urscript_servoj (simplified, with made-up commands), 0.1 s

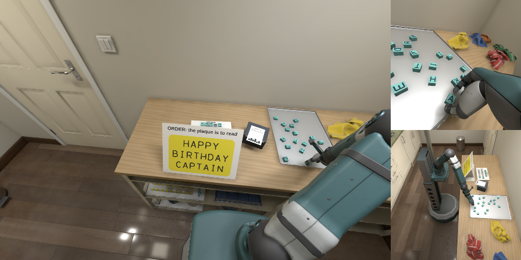R joints 45 36 116 -6 28, 466 -359 35, 20 20 -96, 40 -91 -10, 19, tips 15 23 124, 15 71 125, 6 43 74. Torso joints 620. Base. Camera 16 182 747, 63 7 -77, 12 -99 0
servoj([0.7780, 0.6246, 2.0242, -0.1015, 0.4832])
rq_move(203)
set_thumb([0.015, 0.023, 0.124])
set_index([0.015, 0.071, 0.125])
set_middle([0.006, 0.043, 0.074])
set_torso([0.620])
set_base([0.000, 0.000, 0.0000])

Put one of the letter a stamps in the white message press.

servoj([0.7784, 0.6446, 2.0212, -0.1191, 0.4829])
rq_move(220)
set_thumb([0.015, 0.027, 0.124])
set_index([0.014, 0.066, 0.125])
set_middle([0.006, 0.043, 0.073])
